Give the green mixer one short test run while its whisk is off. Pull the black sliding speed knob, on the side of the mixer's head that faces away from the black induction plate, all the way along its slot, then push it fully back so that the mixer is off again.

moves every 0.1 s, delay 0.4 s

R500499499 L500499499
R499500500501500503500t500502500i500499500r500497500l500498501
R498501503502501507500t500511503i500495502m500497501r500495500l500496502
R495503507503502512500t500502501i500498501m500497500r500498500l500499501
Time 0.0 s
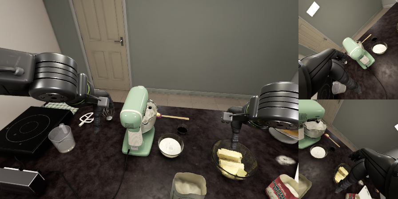C537 R558587324500600500519500598081t513490603i518589604m503590605r489590602l476588586e613530254 L465576330500600500481500402080t513510603i518411604m503410605r489410602l476412586e394511274

R492504511504503516500t500503501i500496501m500495500r500496500l500499501 L500500498
R488507515505503520500t500503499i500496500r500495500
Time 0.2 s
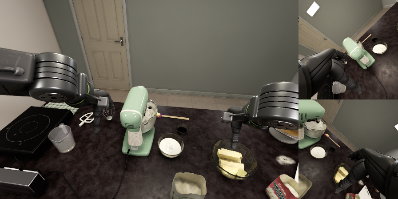C537 R558586324500600500519500598081t513490603i518589604m503590605r489590602l476588586e613530254 L465576330500600500481500402080t513510603i518411604m503410605r489410602l476412586e395510274

R484509519506503521500t500504500i500496500m500496500l500498501
R479512523507503522500i500496499m500495500r500495500l500497502
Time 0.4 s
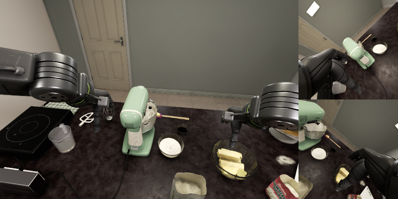C537 R557587325495600501520500598080t513495605i518586605m503588606r490586602l476585587e613531254 L465576330500600500481500402080t513510603i518411604m503410605r489410602l476412586e395510274

R475515527506503522500t500503500i500497499m500495500r500496500l500496502
R471517531506503522500t500504500i500497498m500495500r500495500l500496502e491519524
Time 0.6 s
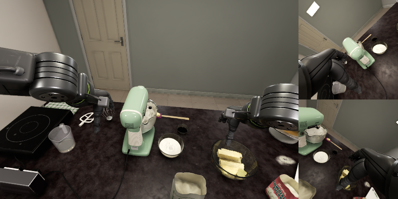C537 R555588327486599504522500598077t512495605i518584606m503586605r490585602l476586587e614533254 L465576330500600500481500402080t513510603i518411604m503410605r489410602l476412586e395510274

R468520536506503522500i500501499m500495500r500495500l500496502e488523529
R465521540506503521500t500503500i500498500m500495500r500495500l501496502e483527534
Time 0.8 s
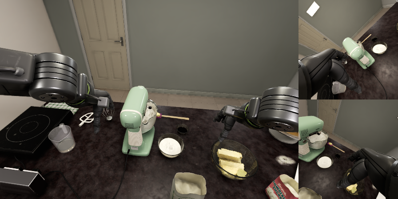C536 R552589331474596507523499597070t513498605i517579607m503583605r490581602l476584588e615536255 L465576330500600500481500402080t513510603i518411604m503410605r489410602l476412586e394511274

R463522543506503521500t500504500i500496500m500495500r500495500l501496502e479530536
R462522545506503520500i500496500m500495500r500495500l500496501
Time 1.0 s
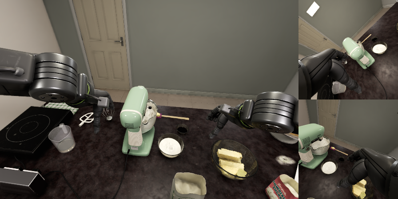C536 R547592336462592511525499597066t513499605i517576606m503580605r490579602l476582589e615539257 L465576330500600500481500402080t513510603i518411604m503410605r489410602l476412586e394511274

R462521546506503520500t500504500i500497500m500495500r500495500l500496501
R463520546506503520500t500508500i500496500m500495500r500495500l500496500
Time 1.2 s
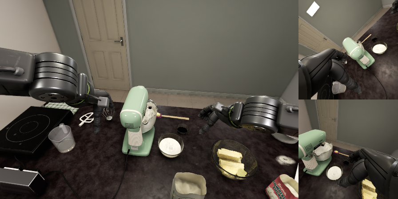C537 R542595343451586515527499596062t513502605i517577606m503577605r490576602l476579590e613543262 L465576330500600500481500402080t513510603i518411604m503410605r489410602l476412586e394511274

R464520547506503519500t500504500m500495500r500495500l500498499
R466519547506503517500t500508500i500491500m500495500r500495500l499494499
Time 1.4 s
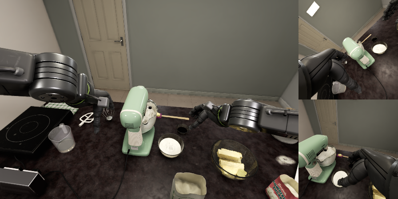C537 R536598350442579518529499596058t513504605i517574606m503574605r490573602l477576591e610547268 L465576330500600500481500402080t513510603i518411604m503410605r489410602l476412586e394510274

R468517547505503514500t500503500i500496500m500495500r500496500
R471514543504502511500t500504500i500495500m500495500r500497500l499499499
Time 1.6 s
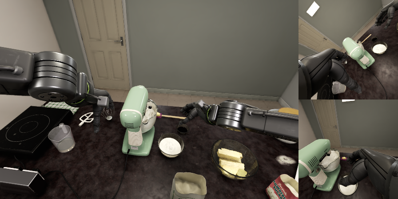C537 R529601358433571521530500595053t513506605i517572606m503571605r490570602l477571593e605553274 L465576330500600500481500402080t513510603i518411604m503410605r489410602l476412586e395510273

R474512538503502508500t500501500m500499500l500499500e456516523
R480509530t501511498i500493499m500497499e462507518
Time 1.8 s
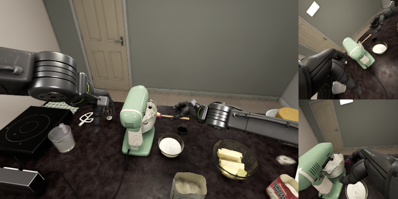C537 R523604367426563524531500595046t513510605i517570606m503568605r490567602l478569593e600560279 L465576329500600500481500402080t513510603i518411604m503410605r489410602l476412586e395510273

R485506522t500502500i500498500m500499500e468501515
R491503514t500508498i500495499m500496499e477500511
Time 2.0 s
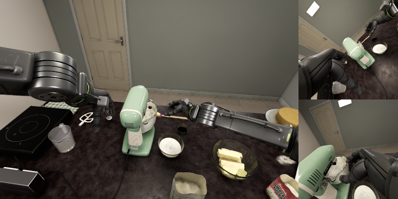C537 R518607375422556527532500595040t513513605i517565606m503565605r490564602l477565592e594567283 L465576329500600500481500402080t513510603i518411604m503410605r489410602l476412586e394510273

Rt499497500i500502500m500500501e487500506
hold
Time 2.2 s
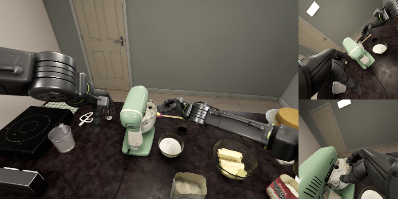C537 R513609381420552528533500594037t513514605i517564606m504564605r490563602l477565592e587570287 L465576329500600500481500402080t513510603i518411604m503410605r489410602l476412586e395510273

Rt500496501m500501500
hold
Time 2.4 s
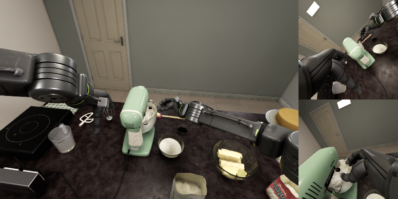C537 R511611385419552528533500594030t513519604i517561605m504562605r490563602l477564592e581571290 L465576329500600500481500402080t513510603i518411604m503410605r489410602l476412586e395510273

hold
hold
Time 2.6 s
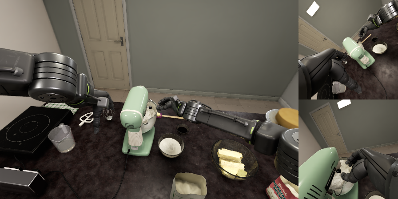C537 R510611387419552529534500594029t513519604i517560605m504562605r490563602l477564592e579571291 L465576329500600500481500402080t513510603i518411604m503410605r489410602l476412586e395510273

hold
R501499497
hold
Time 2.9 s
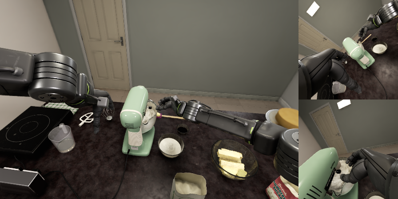C537 R510611387419552529534500594033t513516605i517562605m504562605r490563602l477564592e579571291 L465576329500600500481500402080t513510603i518411604m503410605r489410602l476412586e395510273

R501498497
hold
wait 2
